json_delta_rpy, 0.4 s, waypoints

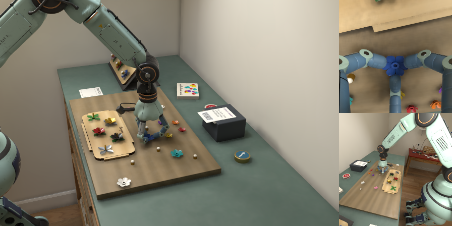R 492 -117 26, 0 1 -100, 67 74 1, 28, tips 0 -23 132, 19 11 132, -19 11 132. Base. Camera 172 -1209 761, 30 82 -49, 94 -33 1

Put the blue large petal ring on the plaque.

{"arm": {"position": {"x": -6.5, "y": -1.5, "z": 47.4}, "rotation": {"roll": 0.0, "pitch": 0.0, "yaw": 2.6}, "grip": 0.10, "thumb": {"thumb_x": 0.0, "thumb_y": 3.1, "thumb_z": -1.2}, "index": {"index_x": -4.8, "index_y": -2.7, "index_z": -2.2}, "middle": {"middle_x": 4.3, "middle_y": -2.5, "middle_z": -2.4}}, "base": {"forward": 0.1, "left": 0.0, "turn_left": 0.0}}
